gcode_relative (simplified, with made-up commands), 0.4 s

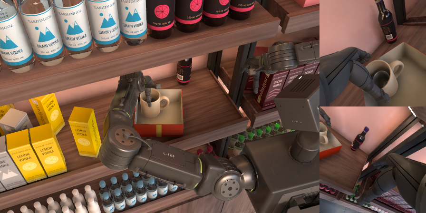R 355 14 269, 1 2 -100, 100 -3 1, 81, tips 13 -10 103, 18 89 104, 3 90 105, -11 90 102, -24 88 86. L 528 315 105, -4 -22 -98, -96 29 -3, 81, tips 13 15 101, 17 -94 102, 3 -93 103, -11 -94 100, -24 -92 83. Camera -334 500 1034, 64 -17 -75, -25 -97 0

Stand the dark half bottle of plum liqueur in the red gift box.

T1 G91 G1 X48.9 Y16.2 Z-26.0 A8.2 B-3.5 C-10.8 S80.6
T2 G91 G1 X-6.2 Y54.8 Z20.4
